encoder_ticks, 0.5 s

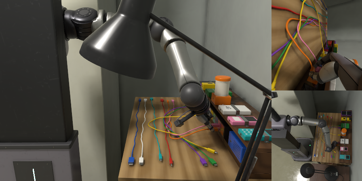R joints 125 91 -85 80 -61 88 -14, -83 -606 46, -2 -59 -81, 100 -3 0, 6, tips 13 26 104, 13 52 105, 6 38 53, -9 36 47. Torso joints 829. Base. Camera -808 -349 392, 96 1 -28, 0 -100 -1
3472,3088,1076,2962,1356,3052,1888,6,13,26,104,13,52,105,6,38,53,-9,36,47,829,0,0,2048

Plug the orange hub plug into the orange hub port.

3472,3090,1078,2946,1360,3040,1905,0,14,33,102,14,45,103,6,38,53,-9,36,47,829,0,0,2048
